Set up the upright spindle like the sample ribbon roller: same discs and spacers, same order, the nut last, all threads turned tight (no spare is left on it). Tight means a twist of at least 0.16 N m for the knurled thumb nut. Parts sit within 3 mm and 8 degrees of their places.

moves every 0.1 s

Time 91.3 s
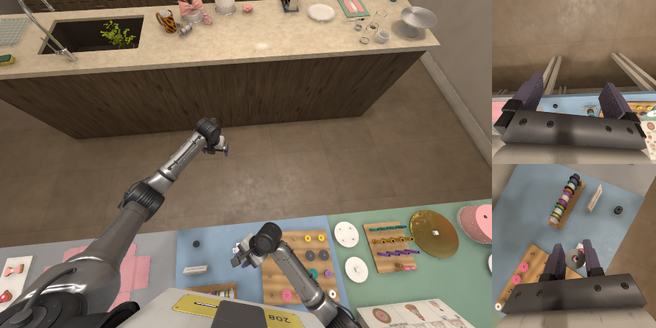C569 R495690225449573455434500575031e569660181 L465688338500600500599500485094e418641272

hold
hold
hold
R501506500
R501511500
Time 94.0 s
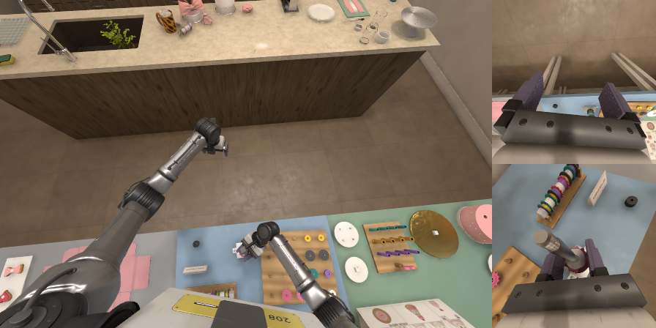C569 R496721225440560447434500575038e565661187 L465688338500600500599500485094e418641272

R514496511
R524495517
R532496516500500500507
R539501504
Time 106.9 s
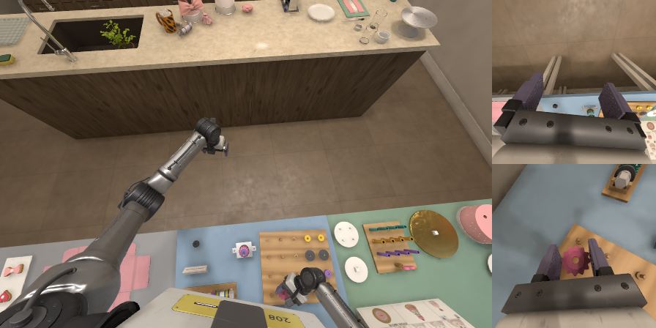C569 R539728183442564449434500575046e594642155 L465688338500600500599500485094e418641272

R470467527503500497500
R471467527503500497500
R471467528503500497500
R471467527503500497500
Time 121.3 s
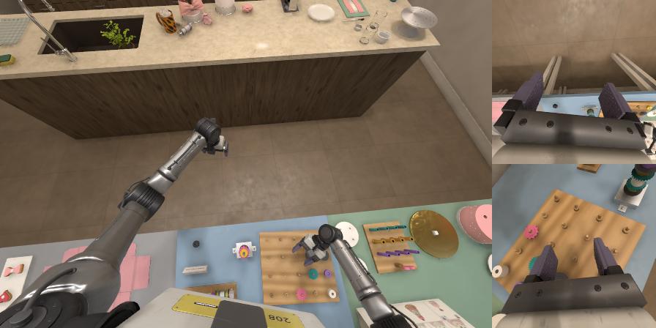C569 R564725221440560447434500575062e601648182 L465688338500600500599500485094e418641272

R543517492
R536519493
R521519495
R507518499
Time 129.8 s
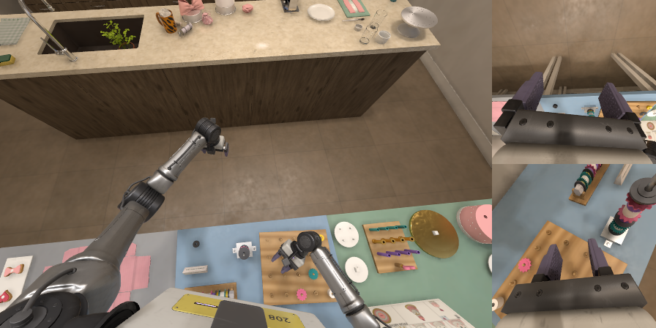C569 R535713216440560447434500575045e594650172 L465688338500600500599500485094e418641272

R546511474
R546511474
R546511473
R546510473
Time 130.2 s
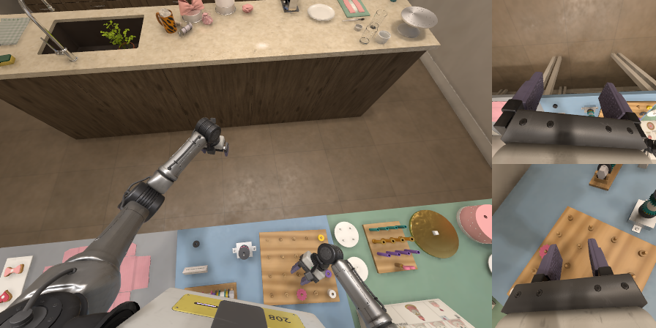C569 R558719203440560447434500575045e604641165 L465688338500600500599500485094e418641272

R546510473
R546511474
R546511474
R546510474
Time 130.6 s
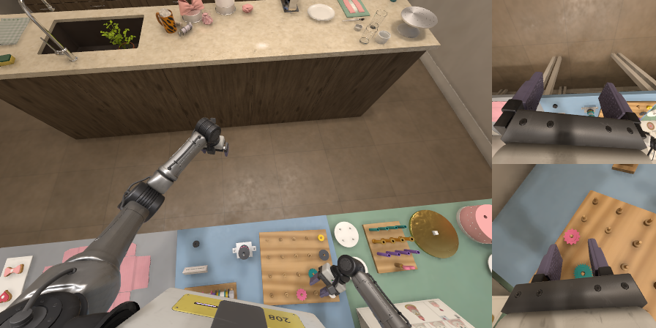C569 R578723191440560447434500575045e611634162 L465688338500600500599500485094e418641272

R546511474
R543513475
R536516478
R521518487
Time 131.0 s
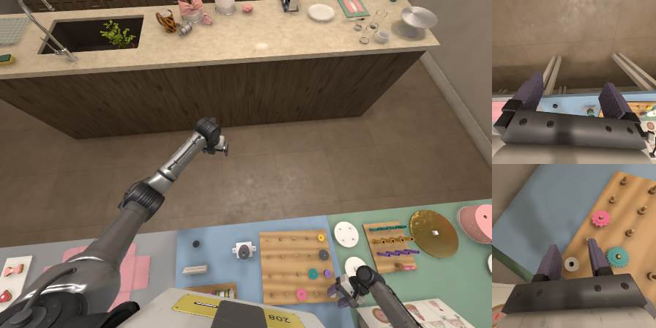C569 R597729181440560447434500575045e614632163 L465688338500600500599500485094e418641272

R507519496
R500512500
R500504500
hold
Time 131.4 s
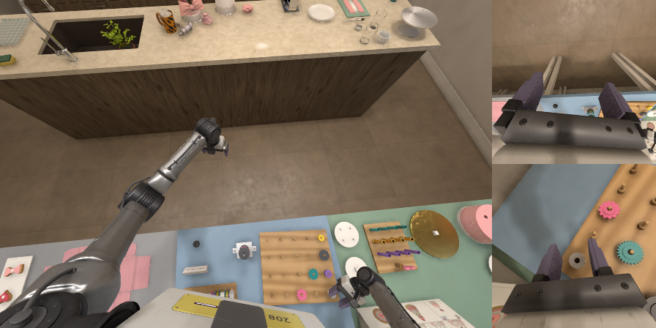C569 R599734179440560447434500575045e612636166 L465688338500600500599500485094e418641272

hold
R499500501
hold
R500501500
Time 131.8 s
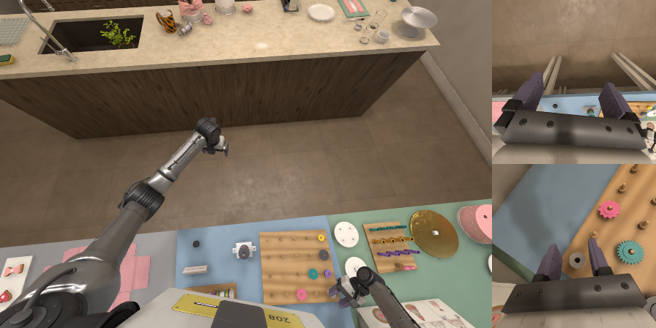C569 R599734179440560447434500575045e611636166 L465688338500600500599500485094e418641272

R500508500
R500515500
R499517501
R500515501
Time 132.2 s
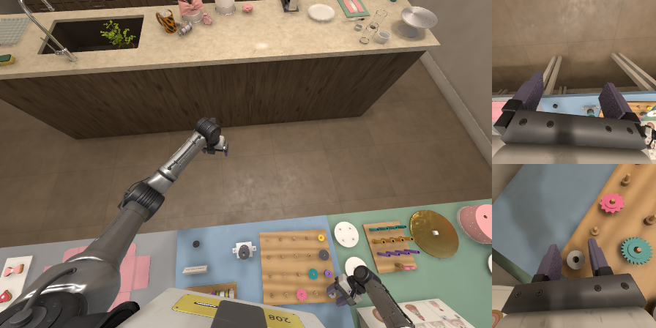C569 R598740179440560447434500575045e608640169 L465688338500600500599500485094e418641272

R500510500
R500506500
R500503499
hold
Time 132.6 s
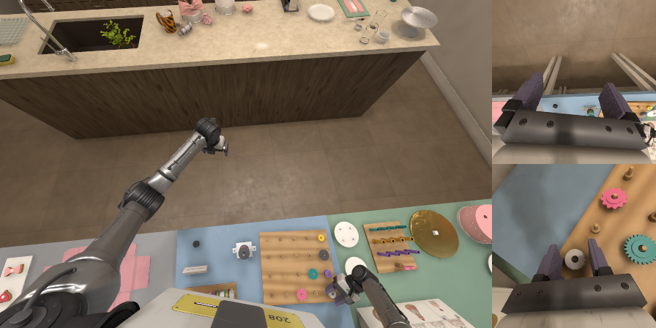C569 R598743179440560447434500575045e606642172 L465688338500600500599500485094e418641272

hold
R501500500500499500481
hold
R500500501
hold
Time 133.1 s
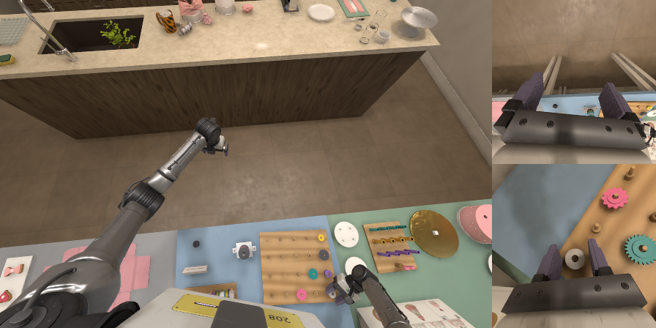C569 R599743179441560447433500574045e606642172 L465688338500600500599500485094e418641272

hold
hold
hold
hold
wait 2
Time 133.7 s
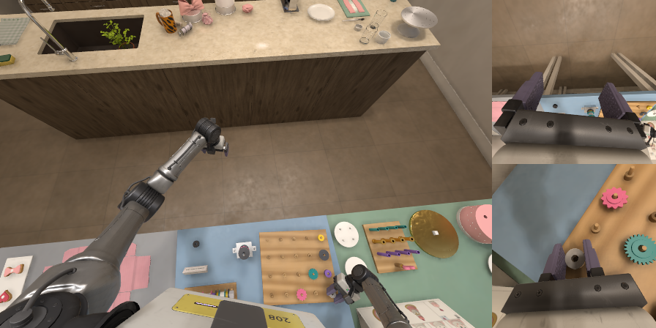C569 R599743180441560447433500574031e606642172 L465688338500600500599500485094e418641272

R500491500
R498481501
R490475504501501500500
R478472509501501499500
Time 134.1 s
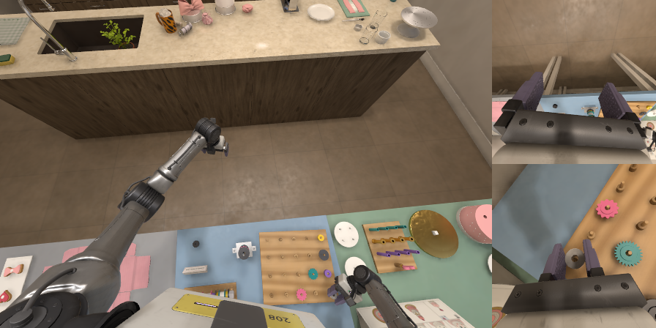C569 R595734181441561447434500575031e610637166 L465688338500600500599500485094e418641272

R466472514501500499500
R460475518502500499500
R457477519
R456477519501501499500
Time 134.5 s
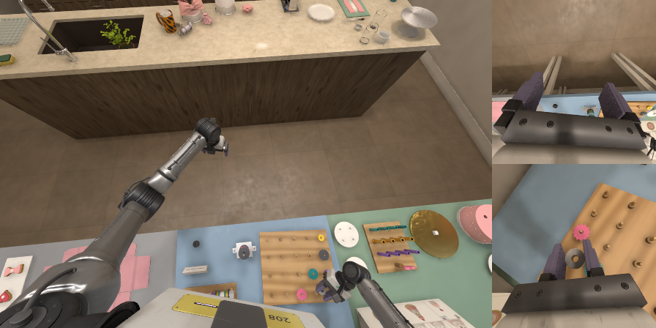C569 R580724188442563448433500574031e612632160 L465688338500600500599500485094e418641272

R456478519502500498500
R456478519
R456477519501500499500
R457477519502501499500e486511499
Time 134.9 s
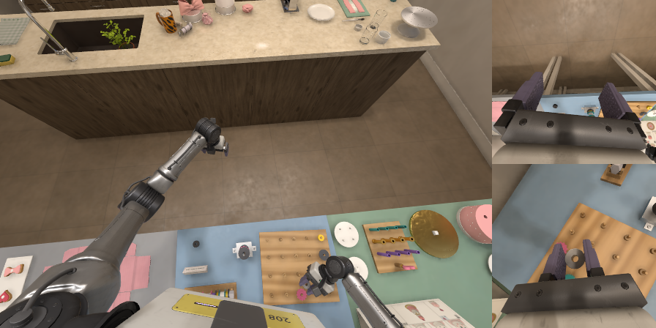C569 R559713197445567450433500574031e609634159 L465688338500600500599500485094e418641272

R457477519502501499500
R456477519501500498500
R457478520502500498500
R457478519502500499500
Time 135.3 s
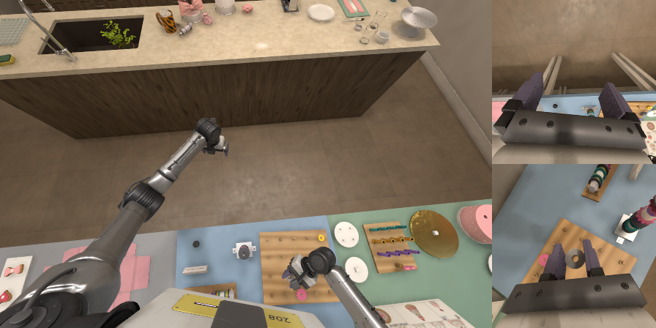C569 R540703205446570452433500575031e602640160 L465688338500600500599500485094e418641272

R457477518501500499500
R456477519501500498500
R456477520502500498500
R457478519502500499500
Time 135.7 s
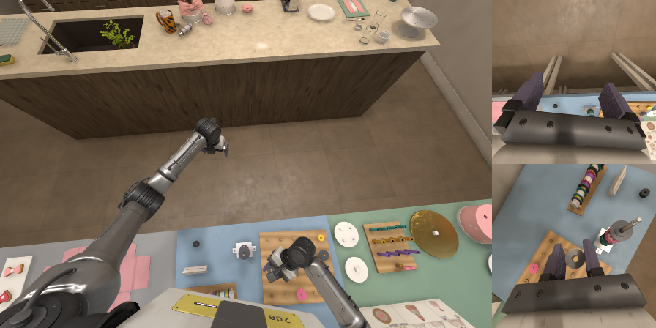C569 R520693214448572454433500575031e590649166 L465688338500600500599500485094e418641272

R457479519501500499500
R457482519501500499500
R458490519501500499500
R462499517
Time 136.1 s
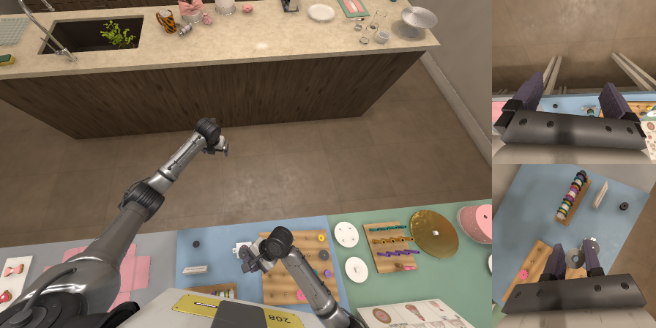C569 R504687221450574455433500575031e575658176 L465688338500600500599500485094e418641272

R472506512
R484509507
R494507503
hold
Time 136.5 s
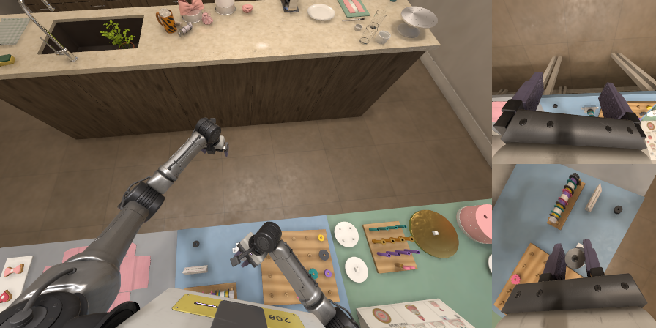C569 R495690225450574455433500575031e568660181 L465688338500600500599500485094e418641272

hold
hold
R501505499
R500510499
R498510497
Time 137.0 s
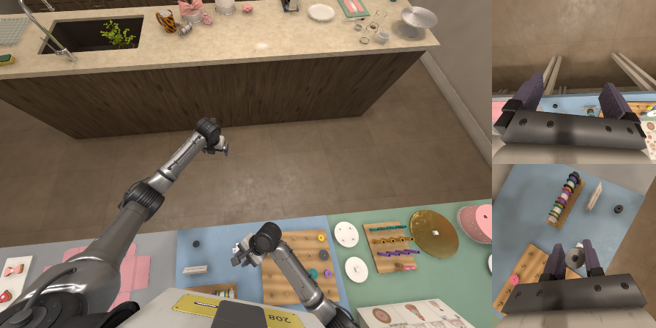C569 R496692225450574455433500575031e568660180 L465688338500600500599500485094e418641272

R497507497
R498506498
R500506500
R501505501497500504500
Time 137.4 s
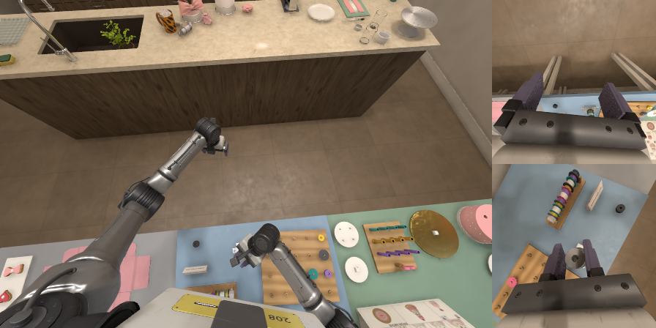C569 R495695224450574455433500575031e568660180 L465688338500600500599500485094e418641272

R503505503493500509500
R504509504492500509500
R503512503493500507500
R501516501496500504500
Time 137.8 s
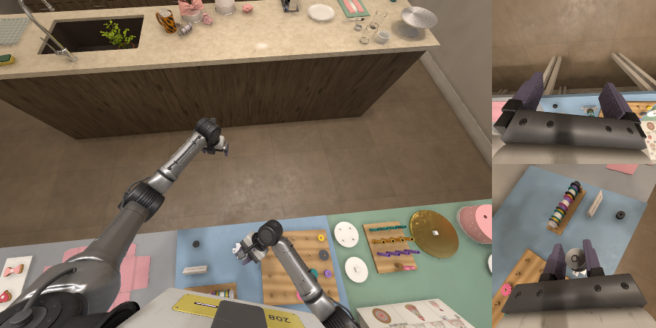C569 R496699225441562448433500574031e568660182 L465688338500600500599500485094e418641272

R501519500
R501516500
R500510500500500500510
R500505500500500500507
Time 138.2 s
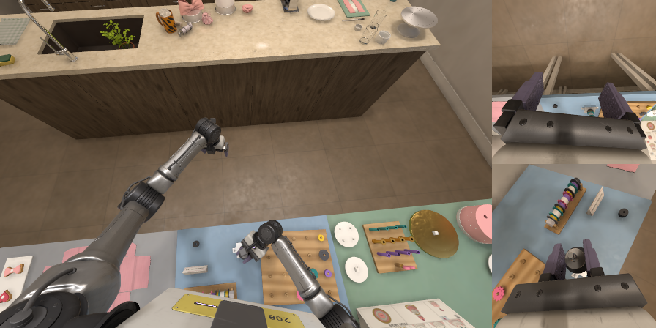C569 R496705225441560447433500575031e567661183 L465688338500600500599500485094e418641272

hold
hold
hold
hold
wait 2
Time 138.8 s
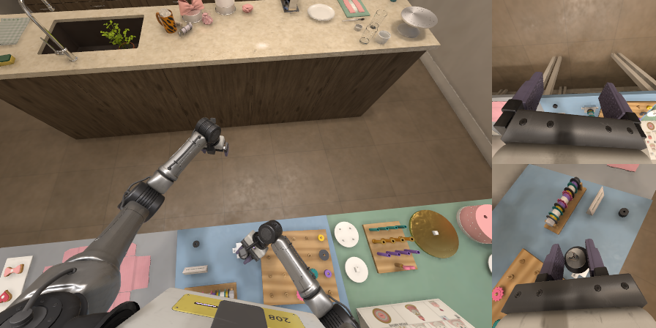C569 R496706225441560447433500575038e567661183 L465688338500600500599500485094e418641272

R506498506
R515496513
R527496517
R537498513500500500523e519497503
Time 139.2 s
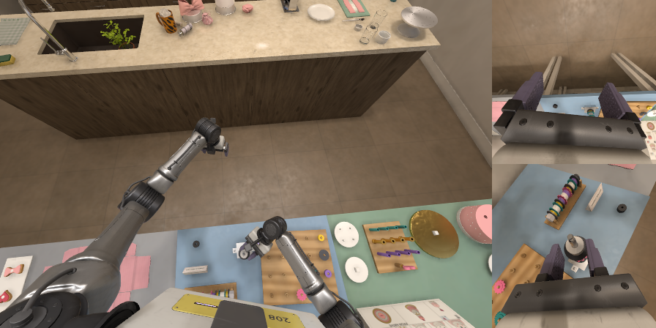C569 R503705230440560447433500575038e571660185 L465688339500600500599500485094e418641272

R544505499
R546513485
R547517478
R547518478
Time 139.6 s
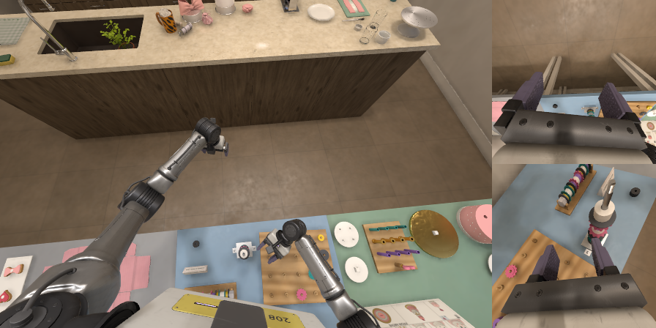C569 R522709226440560447433500575060e583656180 L465688338500600500599500485094e418641272

R547517478
R547517477
R547517477
R548517478
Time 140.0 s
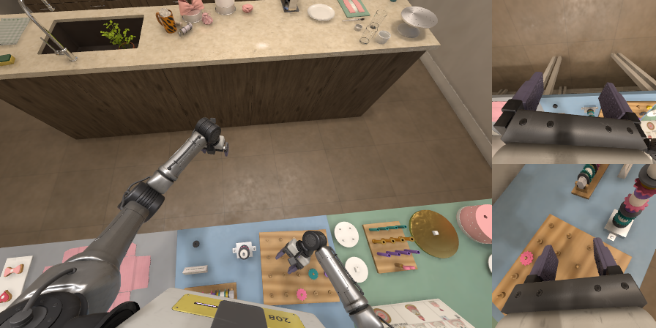C569 R543717216440560447433500575061e595650172 L465688338500600500599500485094e418641272

R548517478
R547517478
R546517478
R546518479
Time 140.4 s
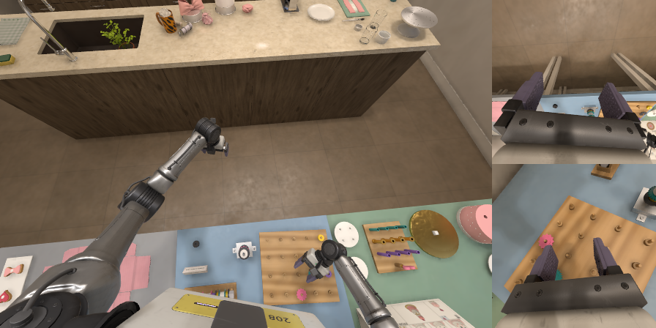C569 R564724206440560447434500575061e603643169 L465688338500600500599500485094e418641272

R543519480
R537521482
R522521489
R508519496
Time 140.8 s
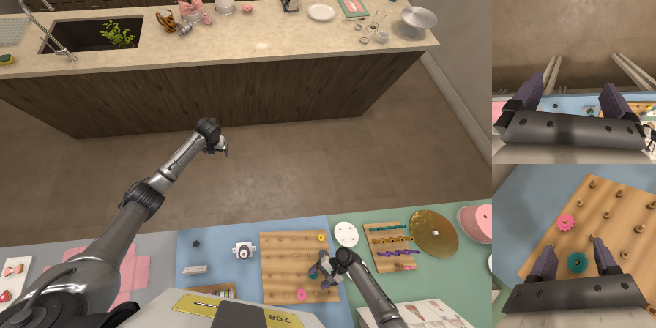C569 R580733198440560447434500575061e605643171 L465688338500600500599500485094e418641272

R501512500
hold
hold
hold
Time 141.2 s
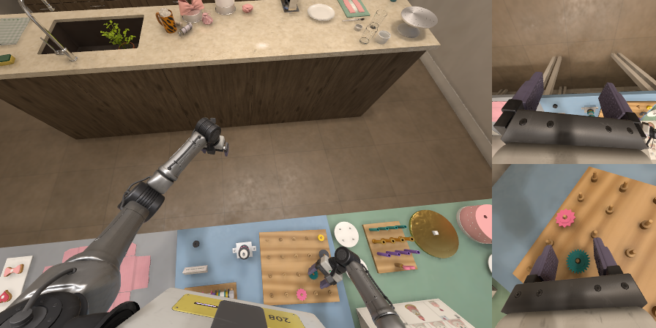C569 R580736198440560447433500575061e604644172 L465688338500600500599500485094e418641272

hold
R500509500
R500516501
R498517501
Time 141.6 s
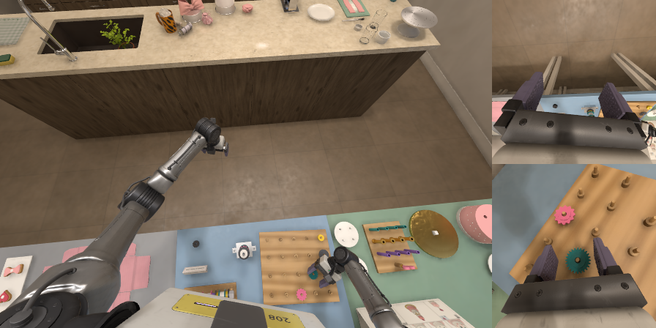C569 R580738198440560447433500575061e602646175 L465688338500600500599500485094e418641272

R499515500
R500511500
R500507501
hold
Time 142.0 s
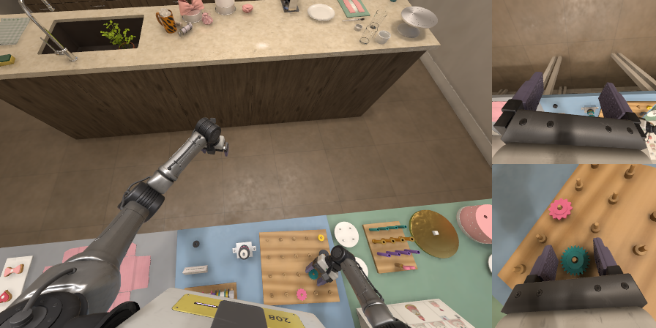C569 R580744199440560447433500575061e599649178 L465688338500600500599500485094e418641272

hold
R500500500500500500482
hold
R500500500
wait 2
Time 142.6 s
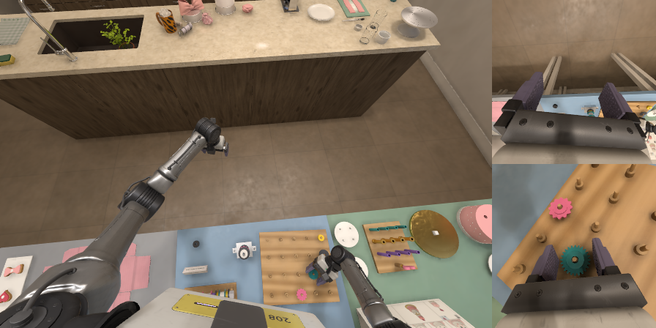C569 R580745199440560447433500575053e599649179 L465688338500600500599500485094e418641272

hold
hold
hold
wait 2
R500491500
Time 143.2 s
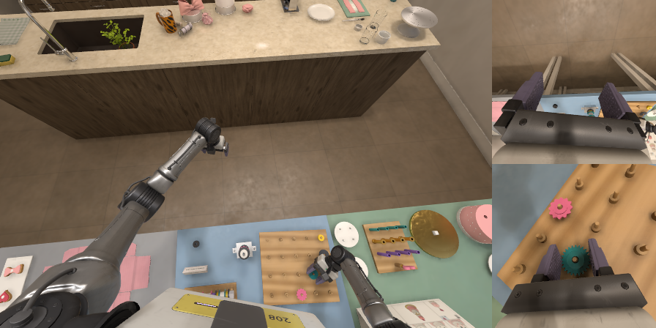C569 R580744199440560447433500575046e599649178 L465688338500600500599500485094e418641272

R498481500
R490473503501500499500
R478468507501501499500
R466468510502501498500
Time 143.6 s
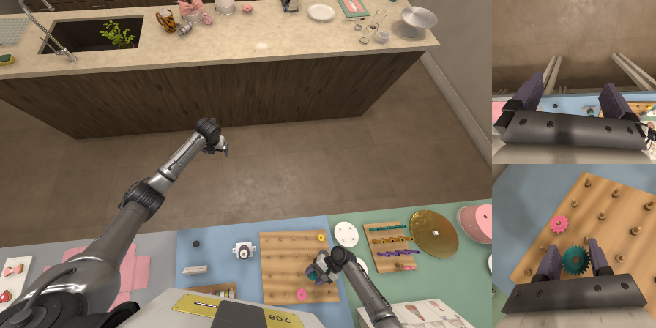C569 R573732201442562448434500575046e603644170 L465688338500600500599500485094e418641272

R459471512502500498500
R456471513502500498500
R456471514502500497500
R457472513503500497500e488505493
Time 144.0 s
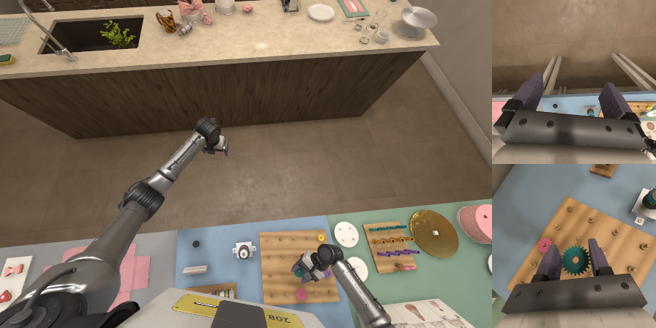C569 R557721206444566450433501575046e602643165 L465688338500600500599500485094e418641272

R457472513503500498500
R456472513502500498500
R456471514502500497500
R457471514503500497500
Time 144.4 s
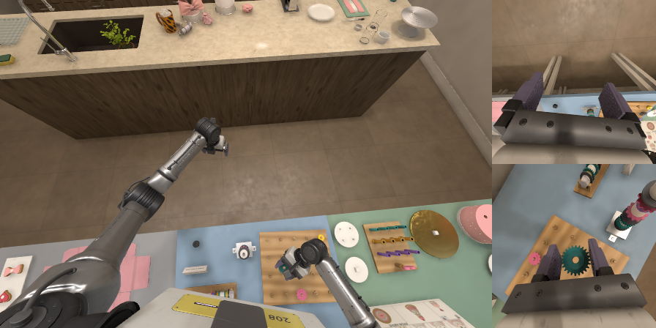C569 R535706212448572453433500575046e595646165 L465688338500600500599500485094e418641272

R457472513503500498500
R457472513502500498500
R457472514502500497500
R457474514503500497500
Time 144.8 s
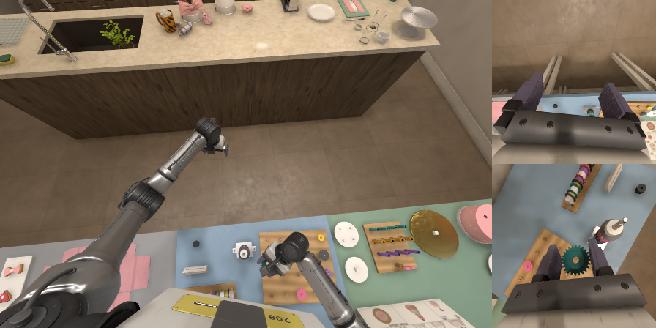C569 R516694218451576456433500575046e585653169 L465688338500600500599500485094e418641272

R456477513503500498500
R456486513
R459496513
R471505509
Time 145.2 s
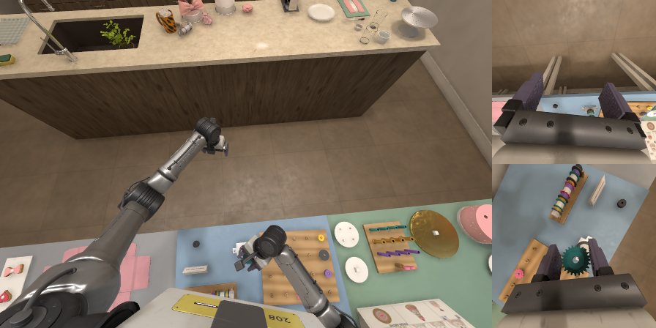C569 R498690224452577457433500574046e569659177 L465688339500600500599500485094e418641272

R483509505
R493507502
hold
hold
hold
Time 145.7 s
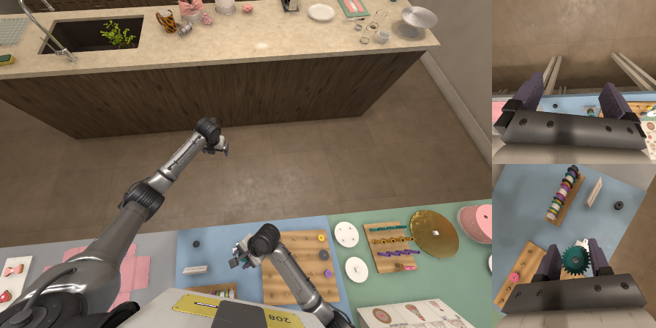C569 R495692225452577458433500575046e566660179 L465688338500600500599500485094e418641272

R501506500500501499500
R500511499
R498510497500500500500
R497507497
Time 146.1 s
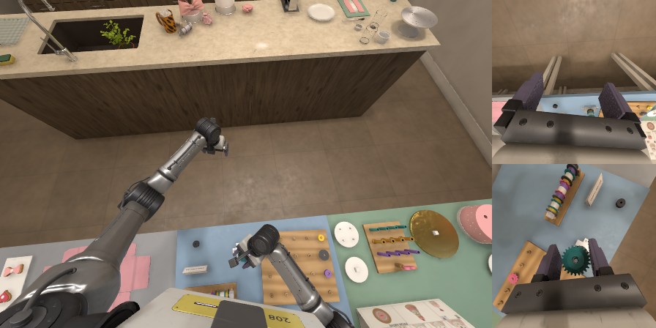C569 R495695224453577458434500575046e566660178 L465688338500600500599500485094e418641272

R498506498
R499506500499500501500
R501505501495500506500
R503505503491500511500
